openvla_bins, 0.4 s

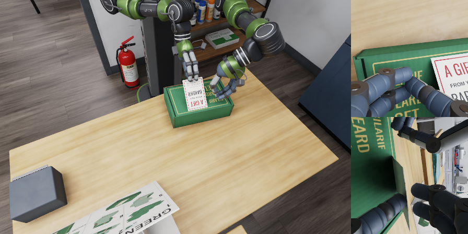R 61 -141 745, 23 96 -16, 12 -19 -97, 6, tips 0 -12 146, 12 10 146, -12 10 146. L 158 -83 742, -21 65 73, -97 -6 -22, 0, tips 0 4 144, 12 -6 146, -12 -4 146. Base. Camera 1517, 1 -57 -82

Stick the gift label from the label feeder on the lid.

125 138 159 165 121 134 10 128 128 128 128 128 128 128 128 128 128 128 128 128 128 128 0 128 128 128 128 128 128 128 128 128 128 128 128
